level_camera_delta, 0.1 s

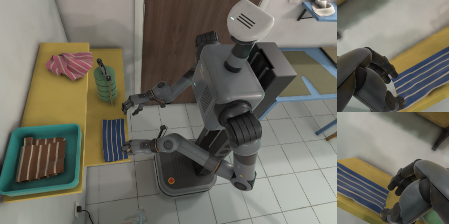R -80 956 631, -44 84 -32, -85 -51 -17, 37, tips 16 20 124, 26 74 125, 6 74 124, -13 40 67. L -55 950 414, -42 90 9, 90 40 15, 37, tips 17 -21 123, 26 -74 125, 6 -74 124, -13 -40 67. Base. Camera 1026, 11 82 56, 99 -14 0

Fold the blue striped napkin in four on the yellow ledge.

R503489502494497499501t500500500i500500500m500500500r500500500 L497487502499506495500t500501500i500500501m500499500r500500499 B500500500
